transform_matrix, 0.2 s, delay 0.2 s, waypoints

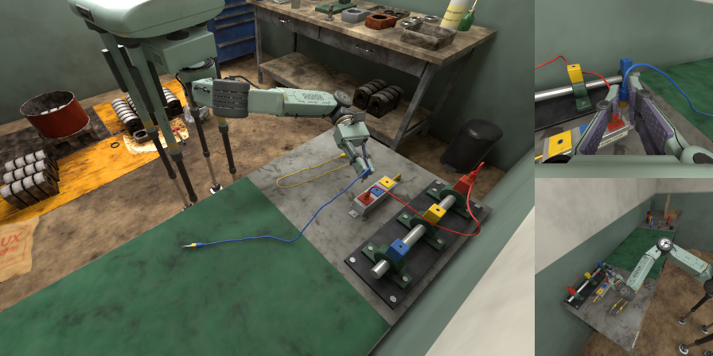R 879 65 151, 78 -59 -22, -59 -80 5, 12. Base. Camera 1012 -448 637, -48 47 -74, 73 69 -3
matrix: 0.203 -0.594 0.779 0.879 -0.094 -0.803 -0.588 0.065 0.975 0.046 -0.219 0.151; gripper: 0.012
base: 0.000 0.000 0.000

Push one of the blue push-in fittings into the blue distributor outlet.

matrix: 0.122 -0.578 0.807 0.911 0.066 -0.807 -0.587 0.118 0.990 0.125 -0.061 0.119; gripper: 0.000
